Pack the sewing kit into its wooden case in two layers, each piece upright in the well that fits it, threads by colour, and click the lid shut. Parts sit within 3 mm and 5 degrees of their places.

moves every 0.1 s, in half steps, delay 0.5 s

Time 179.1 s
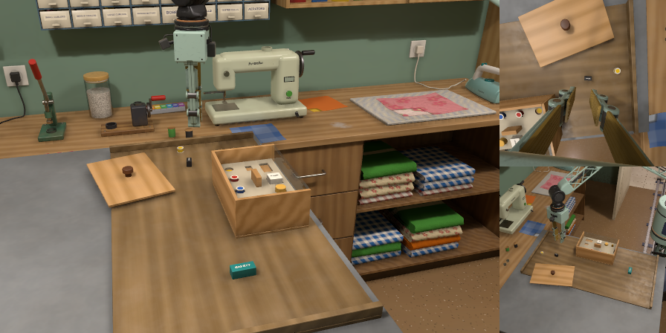C526 R459614570498600498504502600035e546471508

R485550532
R490530515505504505500
R497512504
R498504500
hold
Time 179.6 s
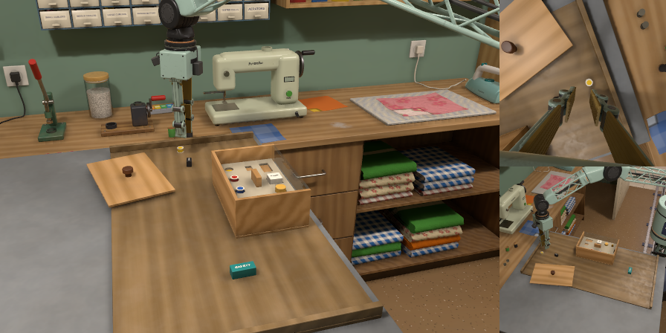C526 R448633592497600499528502596035e538505522

hold
R500512500
R502524500
R502532498
R500528500
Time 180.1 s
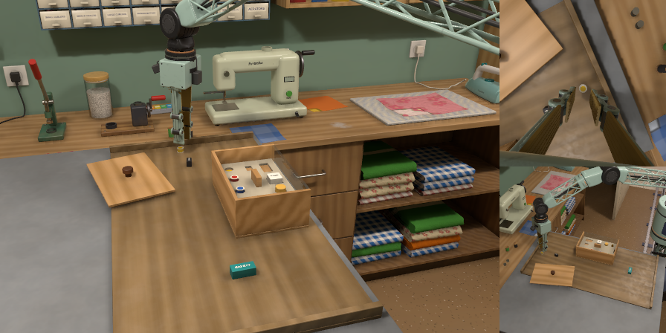C526 R447638595495600501531500595035e537511524

R500520500
R500516500
hold
hold
hold
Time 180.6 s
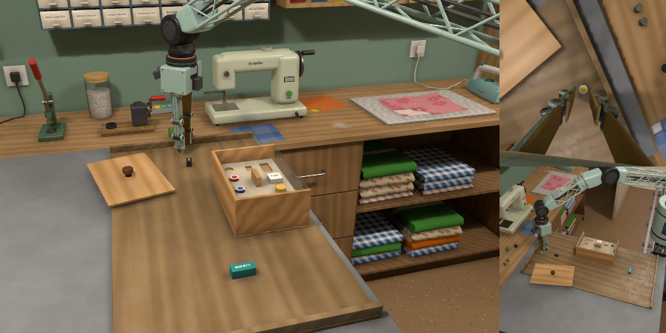C526 R447643594495600502531500595035e536513525

R500500500500500500482
hold
hold
hold
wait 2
R500500500500500500496
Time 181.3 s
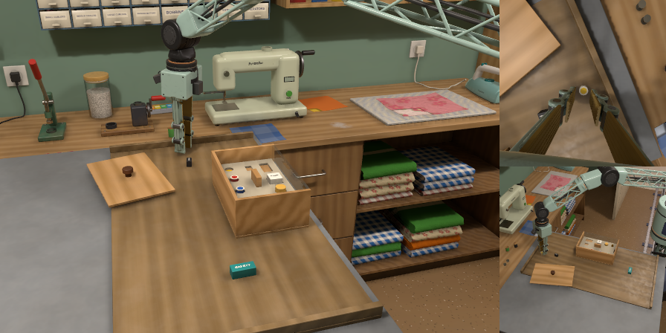C526 R447646594495600502531500595035e536515525

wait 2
R503478496
R508454489
R519424471500502500500
R530412452
R542404438498504498500
R548406429
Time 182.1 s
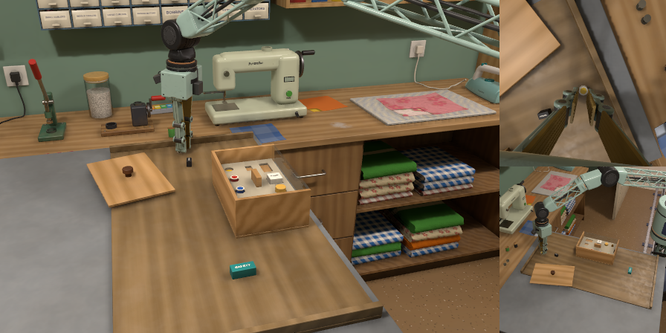C526 R447646594495600502531500595020e536515525

R553418419497504495500
R561432408495504495500
R567448397495506495500
R572474390
R575492384495506493500
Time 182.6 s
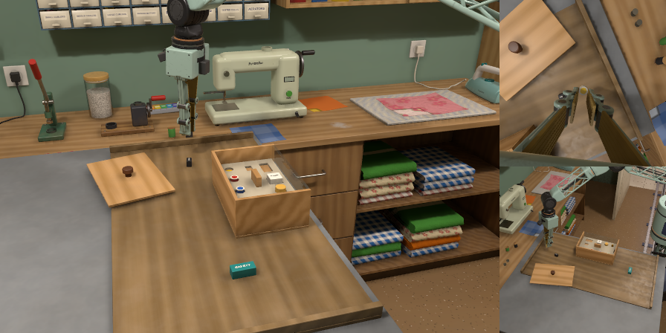C526 R454625584493600504533499594020e541490518

R577500385497506493500
R572500390497506495500
R564500403495504495500
R551512423
R532538448495502495500
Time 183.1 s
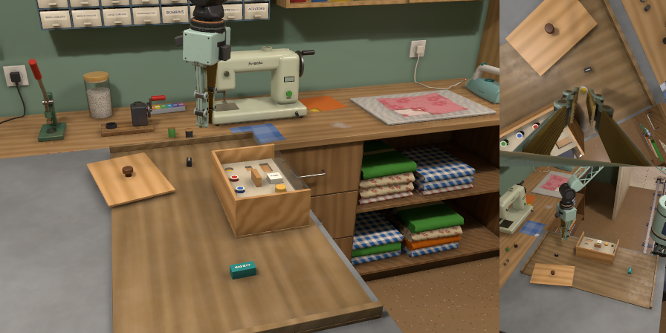C526 R470612559493600504536499593020e552458503

R519560471
R506574487
R503568496
R500546500
R500524500
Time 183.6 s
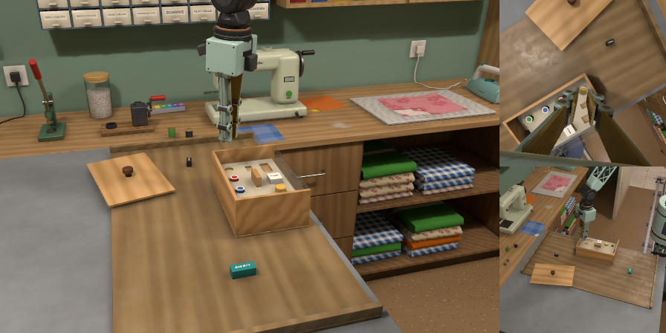C526 R487613534494600503540499592020e559442489

hold
hold
hold
R500500500
R500504502
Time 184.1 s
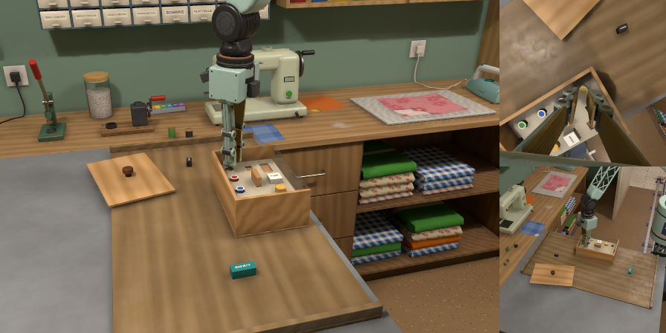C526 R488628532495600502541500591020e553450492

R500508500
R500512500
R500512500
R500510500
R500508500
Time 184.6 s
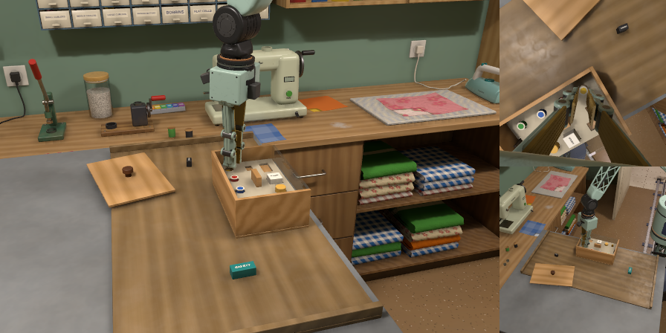C526 R488629531495600502541500591020e553450492

R500506500
hold
hold
hold
R500500500500502500510
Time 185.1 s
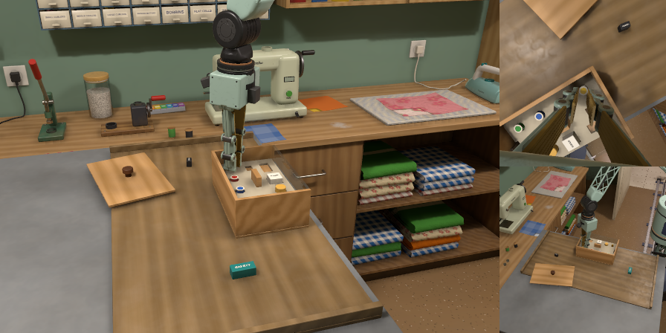C526 R488632532495600502540500591020e552452493

R500500500500502500507
hold
hold
hold
hold
hold
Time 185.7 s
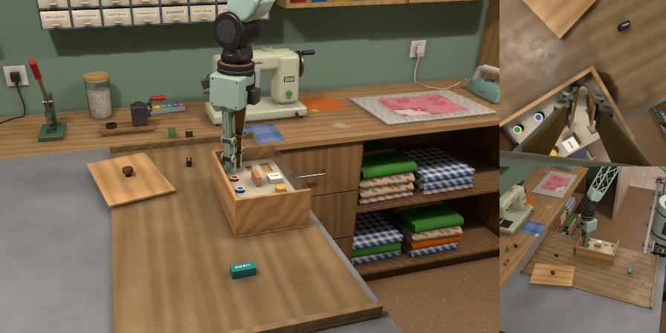C526 R488632532495600502541500591024e551452493

hold
R500482500
R500462500
R498430502
R495416507500504498500
R483428520498516498500
R468454535498528498500
R449484557496544497500
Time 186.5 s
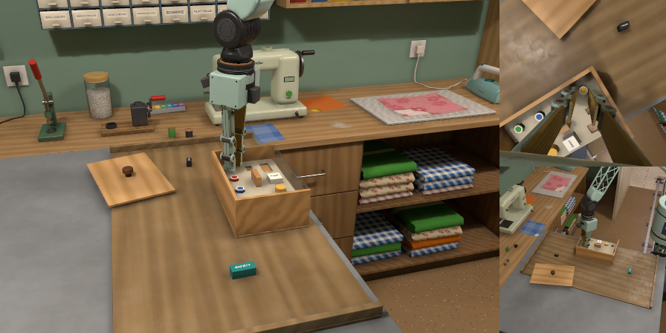C526 R488630532495600502541500591027e552451493

R436496571496556497500
R429504580498562498500
R426508583500564498500
R426524583500566500500
R428548584500564502500
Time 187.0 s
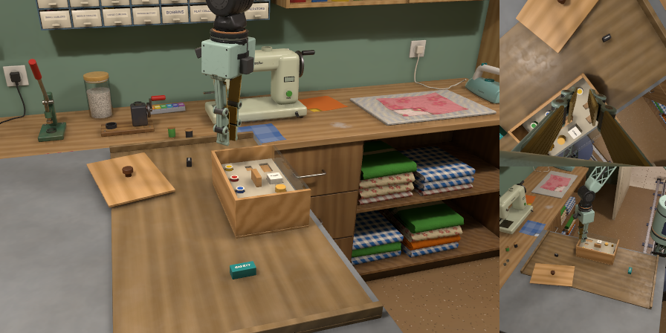C526 R484614537496600503553500585027e557444490

R436576575500556502500
R446592562502548502500
R458590546501536504500
R473574532503524505503
R487544518503512505500
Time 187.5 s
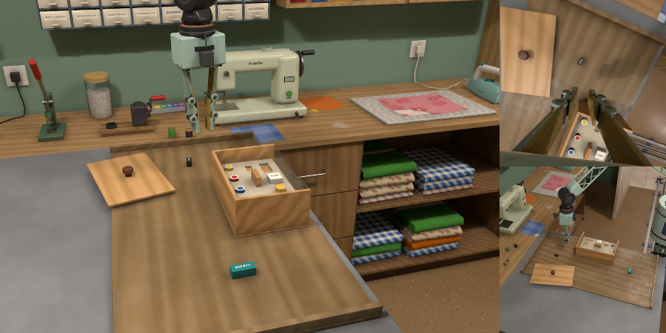C526 R465616557501600500590499543027e547462501

R495526505503506505500
R498510502
hold
R500502500
hold
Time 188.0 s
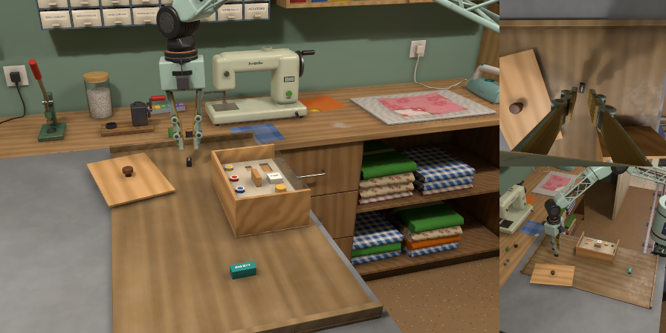C526 R454635570502600499599498510030e537490512

hold
hold
R500514500
R500528502
R498538502
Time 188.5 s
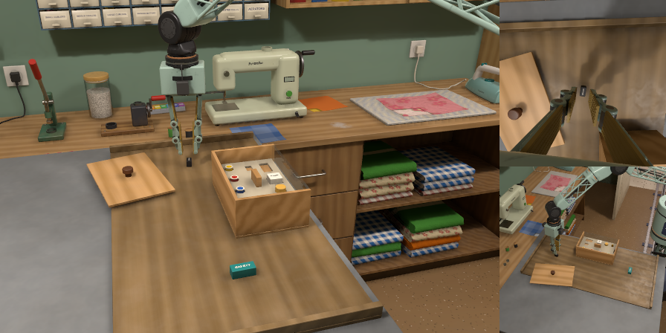C526 R454637570500600500600500509030e536491512

R500536500
R500528498
R500518500
R500508500
hold
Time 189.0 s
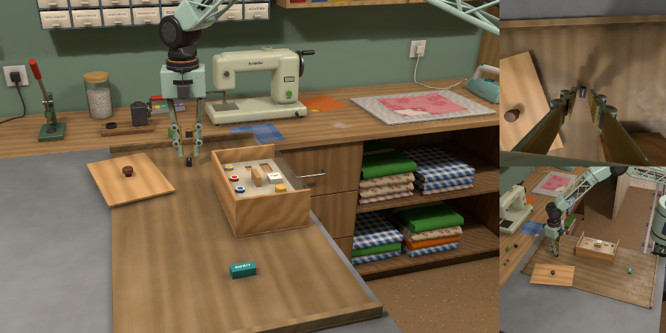C526 R454641570500600500600500509030e536493513

hold
R500500500500500500481
hold
hold
hold
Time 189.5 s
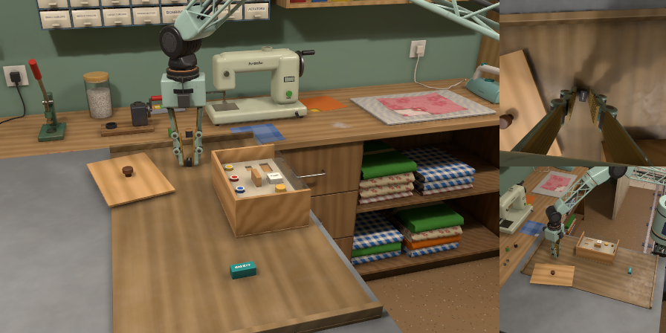C526 R454646570500600500600500509030e535497514

hold
hold
hold
R500500500500500500496
R500500500500500500505
hold
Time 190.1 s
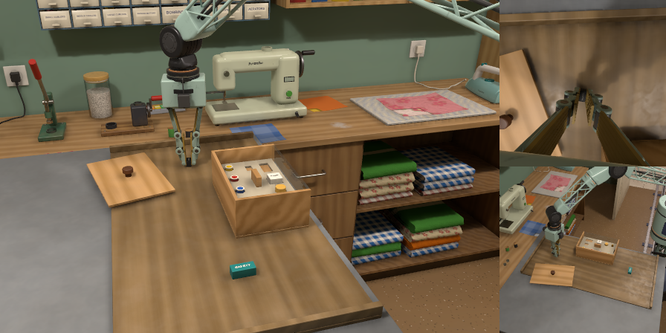C526 R454646570500600500600500509014e535497514

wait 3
R502480498
R509458493
R528424478500498500500
R546404463500494500500
R563396449500492498500
R574402439499492496500
R586426431497492495500
R595446424495490495500
R600472421495488493500
R600494421495488493500
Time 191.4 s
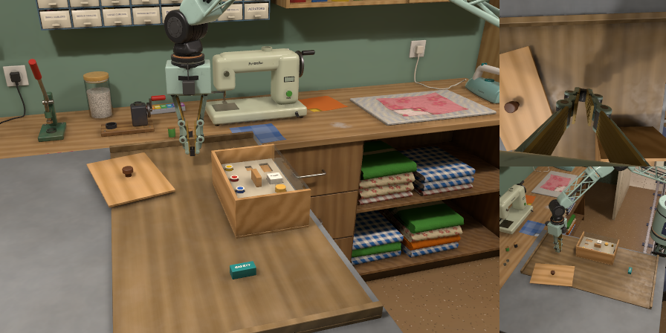C526 R459633566498600501599501511014e540481510

R590520429497490493500
R574538441497492495500
R551556457
R533564473497496495500
R516550486
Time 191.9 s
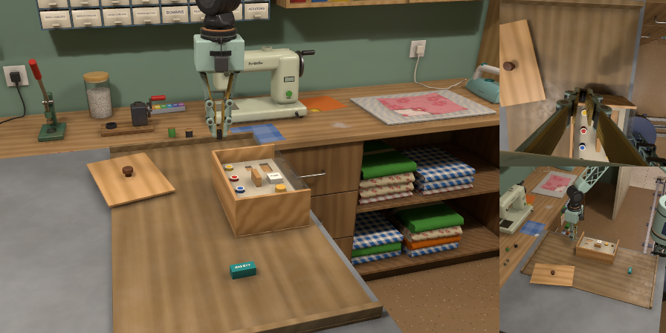C526 R481615548497600502598502519014e555451497

R505528497
hold
R500502500
hold
hold
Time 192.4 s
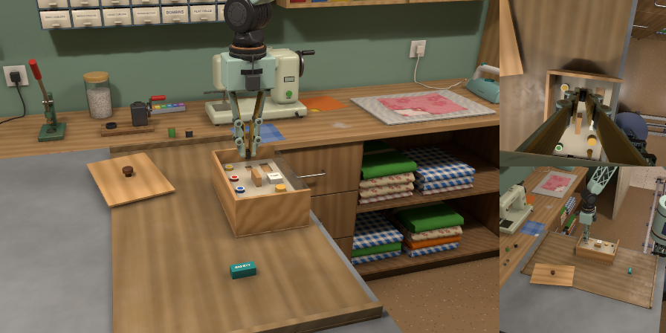C526 R498625535499600501597501525014e558447494

hold
R500504502
R500510502
R500514502500502500500
R500512500
R500510500500500500500
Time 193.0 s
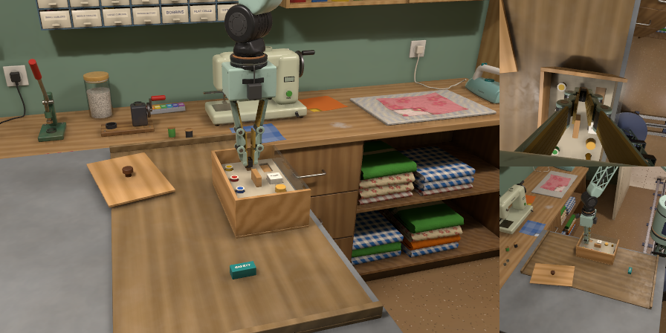C526 R499629534500600500597500526014e556449495

R500510500
hold
R500502500
hold
hold
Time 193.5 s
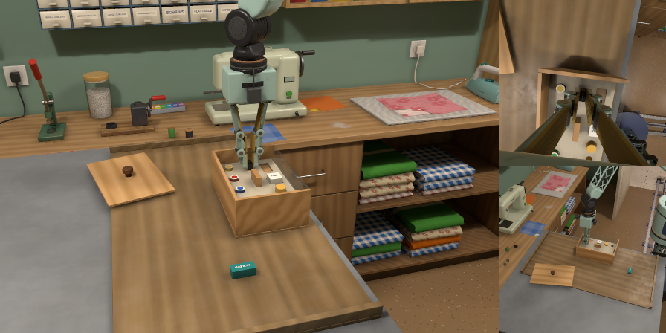C526 R499631534500600500597500525014e555450496

R500500500500500500510
hold
hold
hold
hold
hold
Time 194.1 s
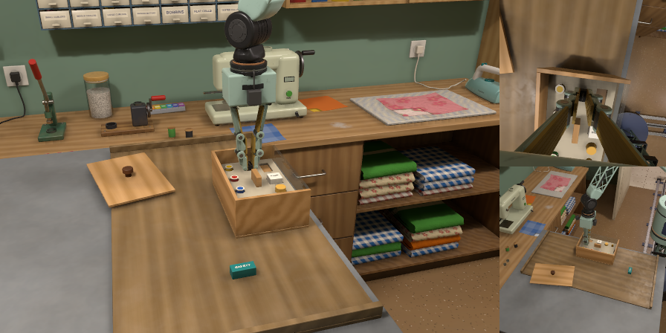C526 R499632534500600500597500525014e555451497

R500480500
R499458496
R499434478
R499430453500500498500
R496450420
R497478390501498496500
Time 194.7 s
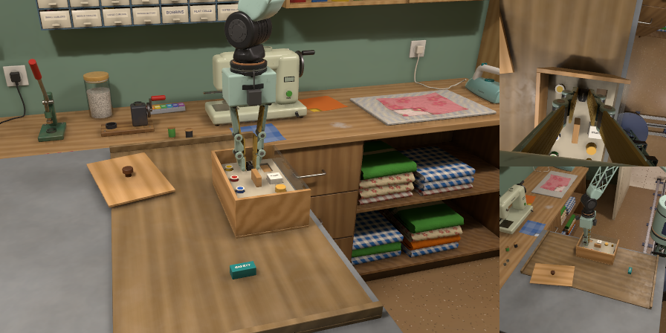C526 R499632534500600500597500525024e555451497

R494498371499498494500
R493500363499498494540
R496500362
R496502362499498496500
R496500362499498496500
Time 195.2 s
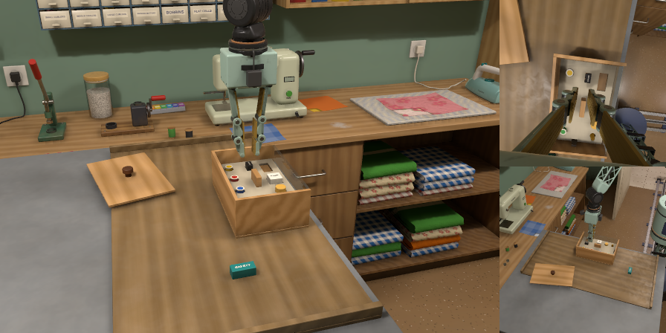C526 R498618522500600501597500525024e560440487

R494502361497500495500
R496506362497500495500
R495512366497498495500
R496538374497498495500
R495566388497500495500
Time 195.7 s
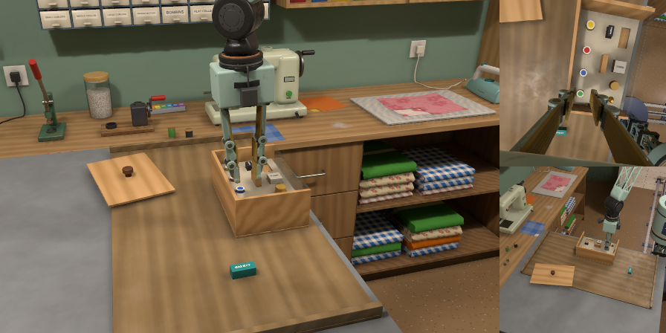C526 R497618488504600503596496527043e555435466

R497582415
R498576439
R501554468496498499500
R500532488
R500512500496500501500
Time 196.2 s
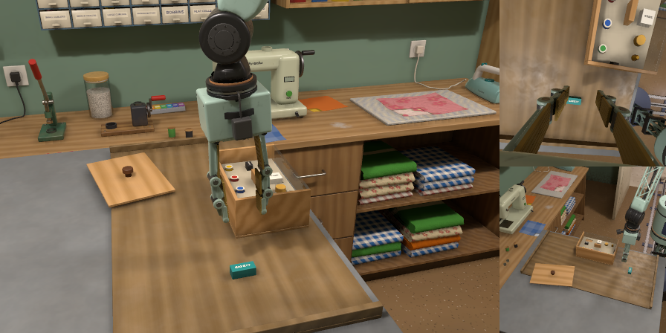C526 R496623454507600504596492528064e549435444

hold
hold
hold
R500512500
R498524500
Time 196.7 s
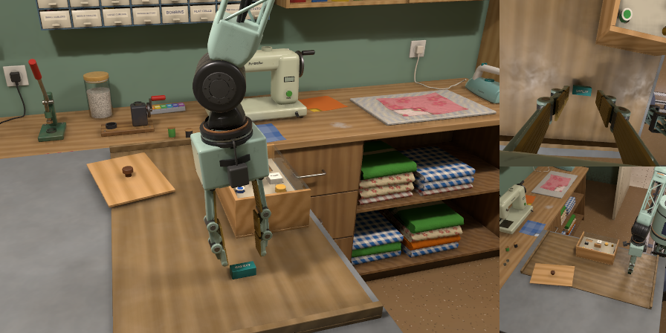C526 R495637443509600504595490528064e538446435

R498532498
R498528500
R502522500
R500516500
hold
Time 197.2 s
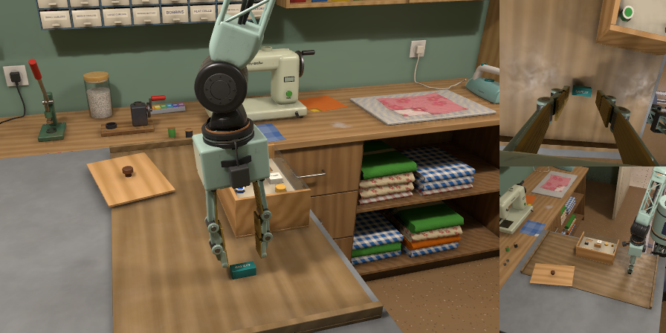C526 R495638443508600502596491528064e538446437

R500502500
R500500500500500500482
R500500500
hold
hold
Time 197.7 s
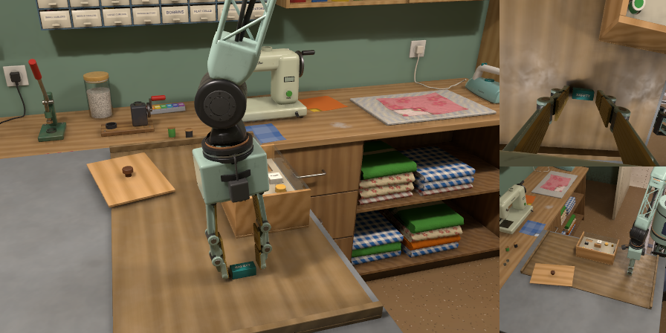C526 R495644443508600502596491528064e533451437

hold
hold
hold
R500500500500500500495
hold
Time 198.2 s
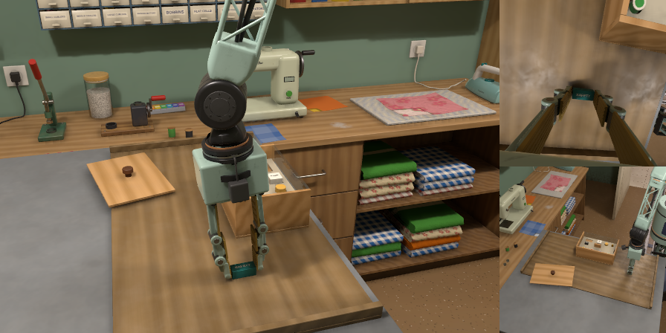C526 R495644443508600502596491528050e533451437

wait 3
R501480504
R502454511500496500500
R505420533500484500500
R509400558500472500500
R513392583500462498500
R517400598500454498500
R517420612503446496500
R519438624503442496500
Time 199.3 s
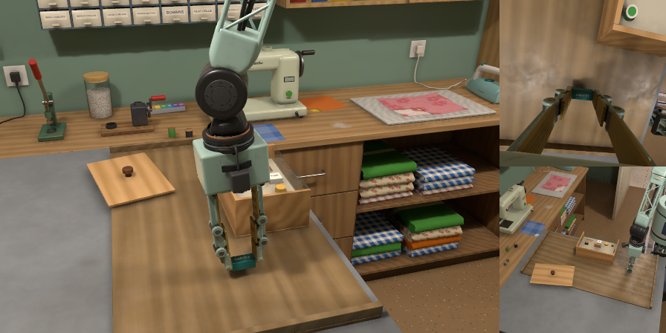C526 R495638444508600502595492530049e536448437

R520466633504438499500
R523488637504436499500
R523500635504436499500
R522502633504436499500
R522502629504438501500
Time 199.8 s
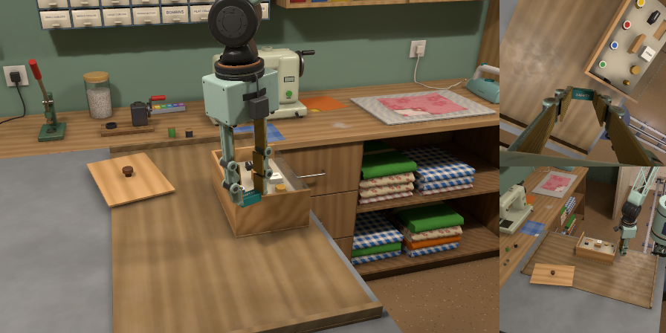C526 R499614468506600504576493565049e555431448

R520502629506440501500
R519502624506442501500
R519504621504444501500
R517522600504454501500
R512546575504464501500
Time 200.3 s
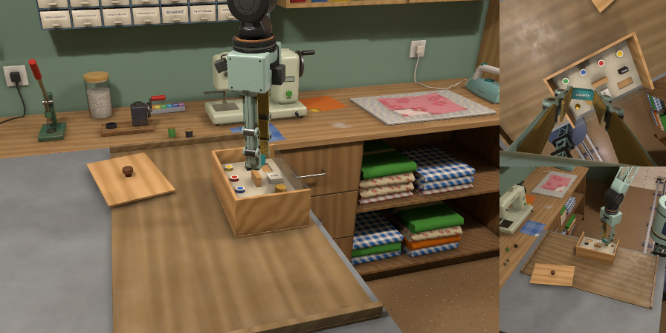C526 R505611502503600506528494596049e563429467

R507568544506478499500
R503576521
R501562506504498501500
R500540502
R502516500
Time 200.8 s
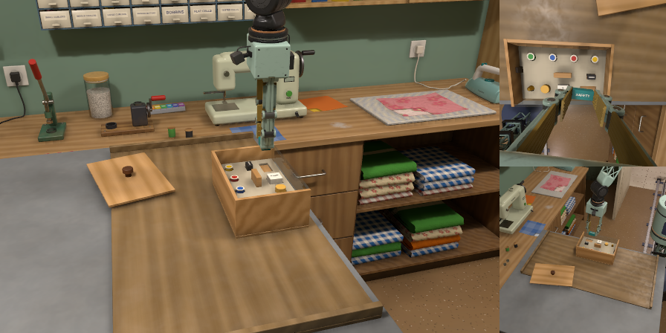C526 R509613531498600506481494598049e569432485

hold
hold
hold
R500502500
R500504500
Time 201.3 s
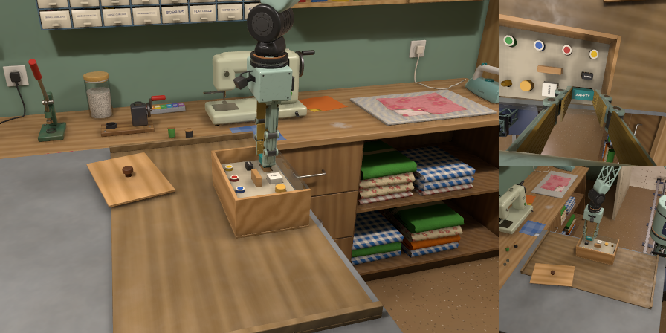C526 R510627535498600508474491596049e562442493

R500508500
R502512500
R502512500
R500510498
R500508498
R500508500
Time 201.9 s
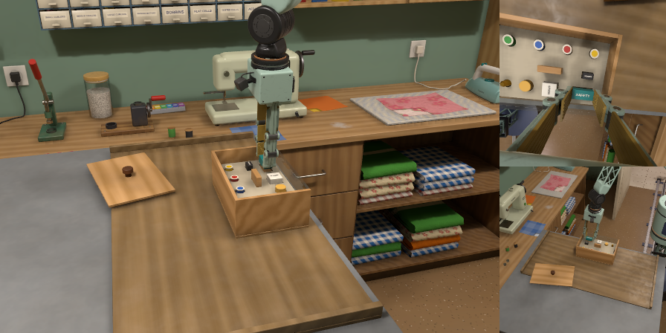C526 R510628535498600508474491596049e562442493

hold
hold
hold
R500500500500500500510
R500500500500500500507
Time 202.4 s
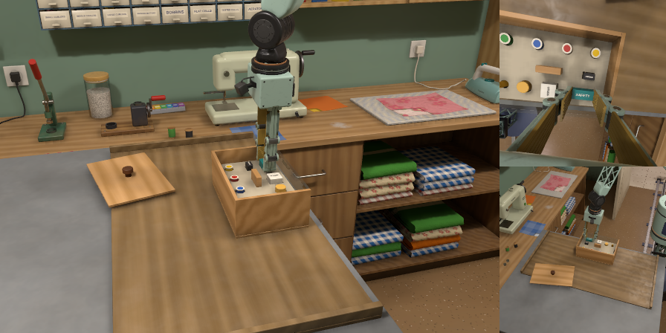C526 R510631535498600508474491596049e560444494

hold
hold
hold
hold
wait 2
R500482500
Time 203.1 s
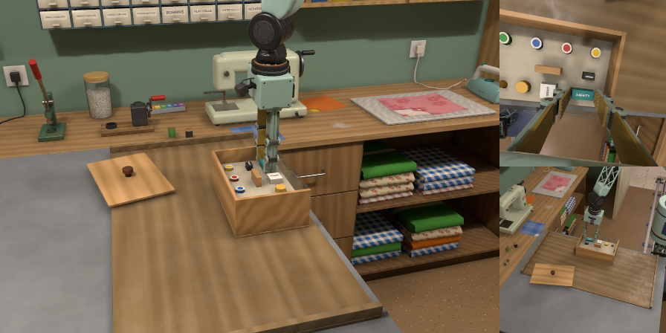C526 R510631535498600508474491596060e560444494

R498458500
R490428500
R475414502
R446432508498500498500
R415460511496502497500
R386490514
R372498514496500499500
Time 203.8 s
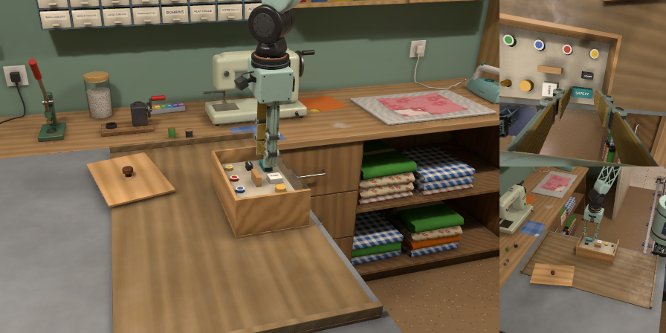C526 R510625535498600509474491596057e562442493

R366502515
R364504517498500502495
R364504515498502502500
R364504517497502504500
R366506517
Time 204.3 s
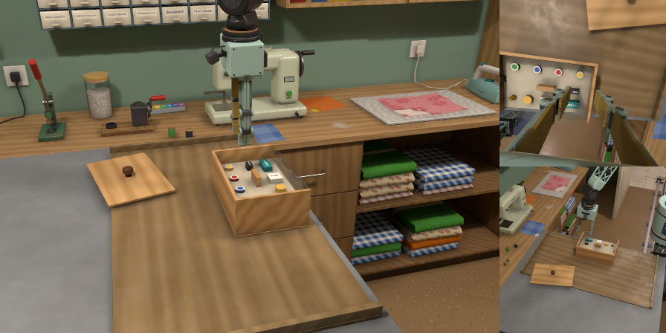C526 R491613537499600507475493597056e561440489

R366504517499500506500
R372510516499500506500
R378518515497500506500
R395536512
R409554512
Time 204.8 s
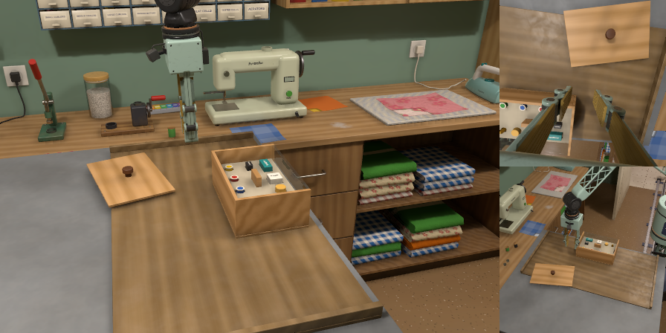C526 R456613541502600503476498597051e543460491

R423570510501500504500
R436574508
R448572506499502504500
R469552503
R485530504
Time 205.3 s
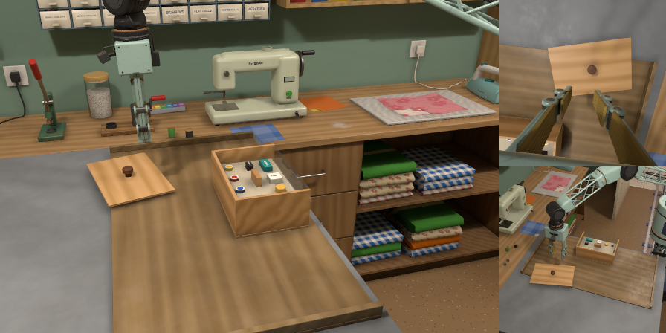C526 R427616545502600500476500597052e526490494

R496510501
hold
R500504500
hold
hold
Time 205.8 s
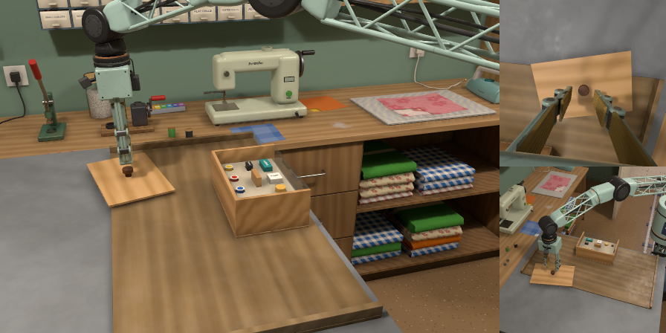C526 R414632547502600499477501597051e516520496

hold
R500518500502500502500
R502536500
R502548500
R500544502500498500500
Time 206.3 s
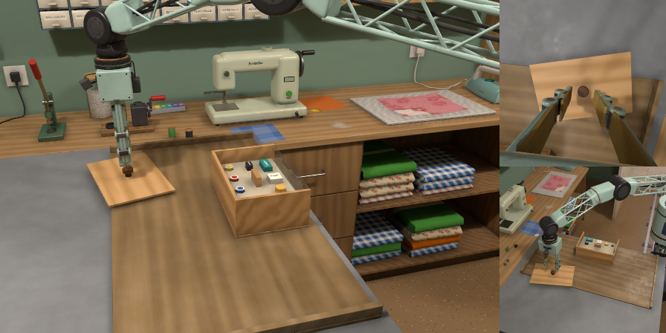C526 R414632547500600500477501597051e516519496

R500534500
R500524500
hold
R500502500
hold
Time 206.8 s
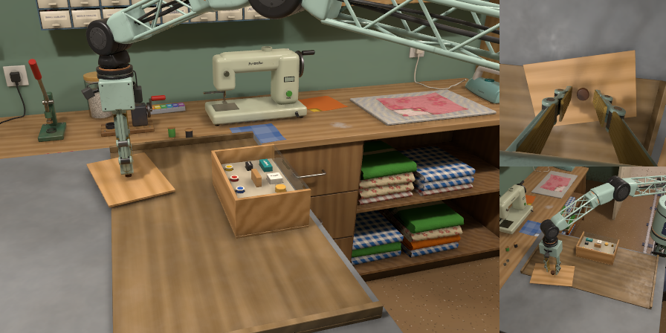C526 R414640547500600500477500597051e516521496

R500500500500500500460
R500500500500500500460
R500500500500500500460
R500500500500500500460
R500500500500500500470
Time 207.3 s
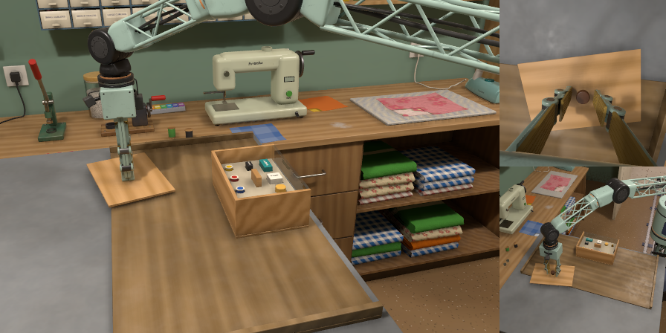C526 R414644547500600500476500597051e516524497

hold
hold
hold
hold
hold
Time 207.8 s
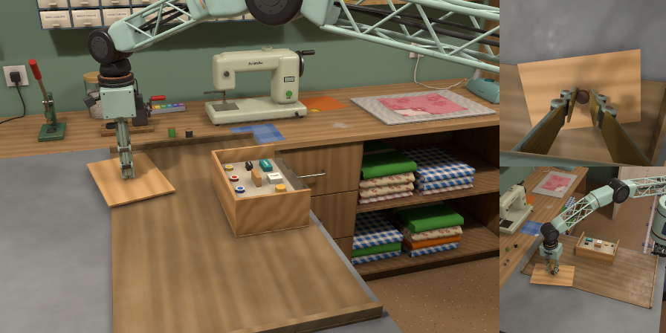C526 R414644547500600500476500597028e516524497

R502480500
R509458497500502500500
R526428492
R541414486500502500500
R557406483500504498500
R568412478500506498500
R577422476499506496500
R590432472499506496500
R602446468497506493500
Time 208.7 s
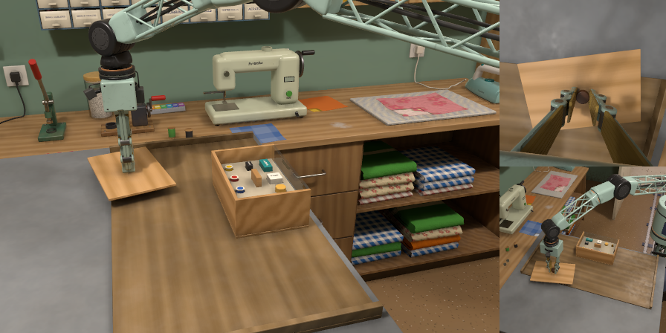C526 R416637546499600500477499597028e518514496

R617468464497508493500
R625484463497510493500
R628496461499510494500
R628498461499510492500
R628498459497510491500
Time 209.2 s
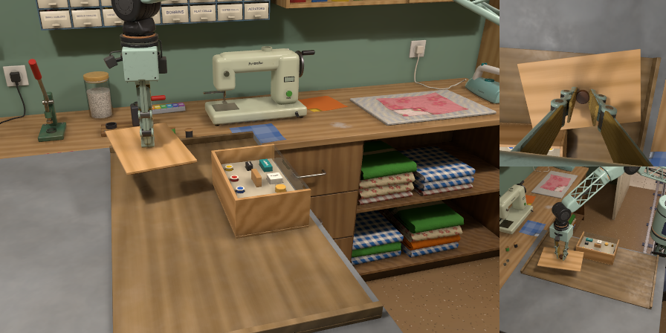C526 R434616540497600502482498598028e531478491

R628500461497508491500
R628498461497508493500
R624498461497510493500
R609498467497508493500
R587500473497506493500
